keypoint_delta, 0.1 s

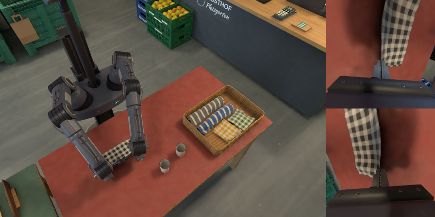R -338 1181 435, -23 92 31, 55 39 -74, 2. L -182 1182 548, -23 92 32, -54 -39 74, 2. Base. Camera 1216, -1 80 59, 100 1 0

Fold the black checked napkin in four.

R496480506504503495509504487 L496478507504505492510506485 B500500500
